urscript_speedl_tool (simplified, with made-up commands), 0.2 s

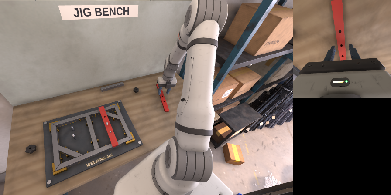R 188 639 654, 0 100 0, 99 0 17, 46. Base. Camera 671, 8 73 68, 99 -12 0

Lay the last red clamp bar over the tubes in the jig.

speedl(in_tool([0.000, 0.001, 0.078, 0.00, 0.00, 0.00]), a=5)
rq_move(149)
set_base([0.000, 0.000, 0.00])
